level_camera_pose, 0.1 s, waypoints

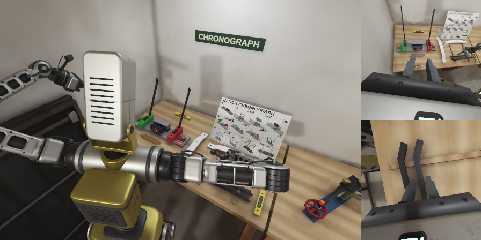R 175 857 611, -33 93 18, 48 0 88, 27. L -408 394 759, 57 64 51, 66 2 -75, 28. Base. Camera 886, -1 61 79, 100 1 0
R544714403467593518548500588027 L398598440557564551566502425028 B500500500

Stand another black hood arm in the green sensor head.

R543717403467593518548500588000 L398598440557564551565503424028
